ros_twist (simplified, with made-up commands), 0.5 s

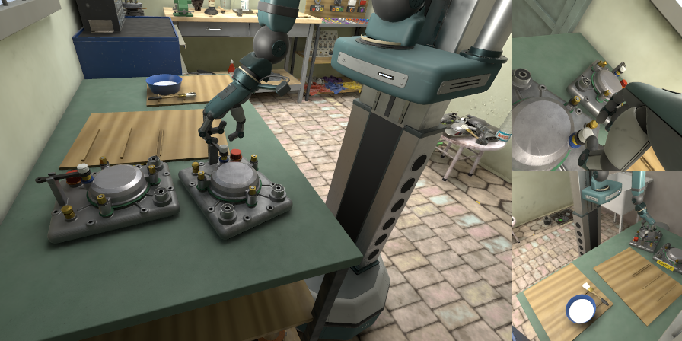R 489 -18 922, 0 0 -100, 100 -7 0, 13, tips 17 27 107, 18 66 108, 7 44 74. Base. Camera 695 500 1251, -40 -70 -59, -88 47 6

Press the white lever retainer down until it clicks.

twist: {linear: {x: 0.000, y: 0.000, z: 0.010}, angular: {x: 0.00, y: 0.00, z: 0.00}}
gripper: {position: 0.015}
thumb: {thumb_x: 0.001, thumb_y: -0.006, thumb_z: 0.010}
index: {index_x: -0.002, index_y: 0.012, index_z: 0.013}
middle: {middle_x: -0.001, middle_y: 0.001, middle_z: 0.013}
cmd_vel: {linear: {x: 0.000, y: 0.000}, angular: {z: 0.000}}
